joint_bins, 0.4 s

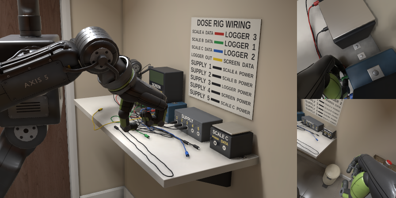R joints 97 118 -75 122 117 -71 -7, 278 -420 262, 0 23 -97, 96 26 6, 10, tips 18 29 106, 17 65 108, 6 43 74, -10 40 66, -21 39 60. L joints 85 71 -105 67 92 -63 113, 489 548 27, 36 -48 -80, 27 -77 58, 0, tips 13 -37 106, 19 -56 110, 6 -45 62, -10 -42 56, -22 -42 51. Torso joints 455. Base. Camera 146 -1071 504, 21 94 -25, 98 -22 1

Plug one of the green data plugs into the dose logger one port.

128 128 128 128 128 128 128 27 128 128 128 128 128 128 128 128 128 128 128 128 128 128 128 128 125 129 121 130 127 124 0 128 128 128 128 128 128 128 128 128 128 128 128 128 128 128 128 128 128 128
